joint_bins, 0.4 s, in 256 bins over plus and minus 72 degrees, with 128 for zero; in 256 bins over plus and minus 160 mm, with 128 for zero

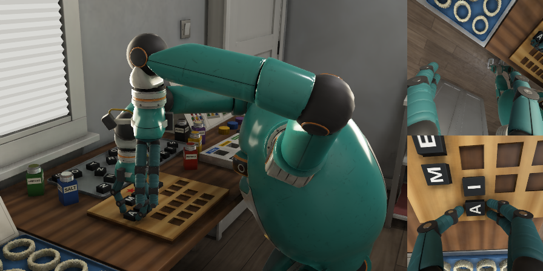R joints 117 20 -73 81 91 -92 -64, 453 118 38, 0 0 -100, -86 50 0, 41, tips 0 -30 146, 12 29 147, -12 29 147. L joints 46 129 -2 105 -50 98 -67, 372 403 257, 0 0 -100, 0 -100 0, 126, tips 0 75 145, 12 -74 147, -12 -74 147. Torso joints 393. Base. Camera 293 1153 606, -2 -95 -32, -100 2 2

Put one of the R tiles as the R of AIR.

130 137 131 137 133 124 131 84 128 128 128 128 128 128 128 128 128 128 128 128 128 128 128 128 255 128 128 128 128 128 128 128 128 128 128 128 128 128
